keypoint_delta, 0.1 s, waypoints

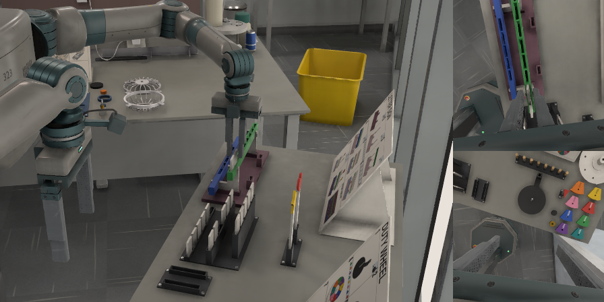R -245 588 841, 0 100 0, -9 0 -100, 128. L 38 780 1495, 0 100 1, 97 0 -25, 21. Base. Camera 921, 1 46 89, 100 -2 0

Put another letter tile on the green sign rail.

R500500500499500500499500500 L504460486500500499500500499 B500500500
